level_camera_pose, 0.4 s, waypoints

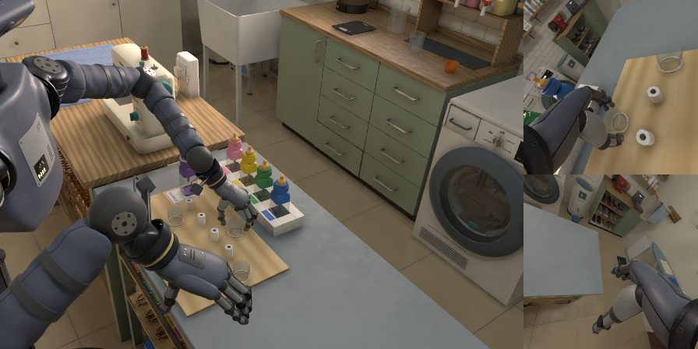R -65 608 514, 0 100 0, 100 0 6, 96, tips 15 -12 123, 21 106 124, 4 106 125, -13 107 122, -28 104 102. L -40 942 1101, 0 100 0, -98 0 18, 53, tips 15 -12 125, 24 -81 125, 6 -81 125, -10 -41 66, -22 -39 60. Base. Camera 987, 2 57 82, 100 -4 0
R484652379500600500600500506096t500500500i500500500m500500500r500500500l500500500 L490735525500600500402500518053t500500500i500500500m500500500r500500500l500500500 B500500500

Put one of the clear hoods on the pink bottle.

L490737525500600500402500518041t500495500i500508500m500508500r500500499
